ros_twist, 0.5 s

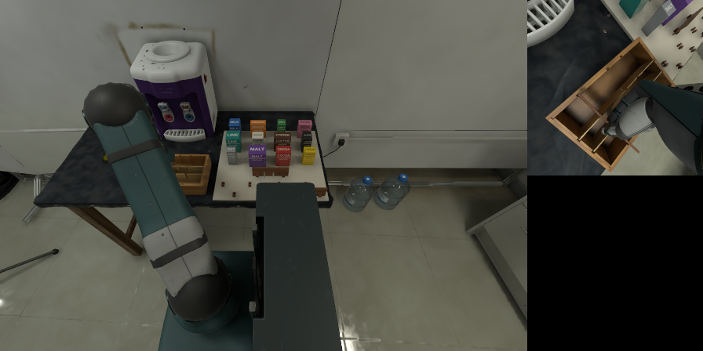R 362 -484 847, 59 6 -80, -80 -5 -60, 0, tips 15 26 126, 19 41 114, 5 41 113. Base. Head -90 52. Camera -61 98 1533, 0 -61 -79, -100 0 0

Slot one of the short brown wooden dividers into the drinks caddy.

twist: {linear: {x: 0.002, y: -0.001, z: -0.031}, angular: {x: 0.00, y: 0.00, z: 0.00}}
gripper: {position: 0.000}
thumb: {thumb_x: -0.003, thumb_y: 0.001, thumb_z: -0.002}
index: {index_x: 0.000, index_y: 0.000, index_z: 0.000}
middle: {middle_x: 0.000, middle_y: 0.000, middle_z: 0.000}
cmd_vel: {linear: {x: 0.000, y: 0.000}, angular: {z: 0.000}}
head: {pan: 0.00, tilt: 0.00}
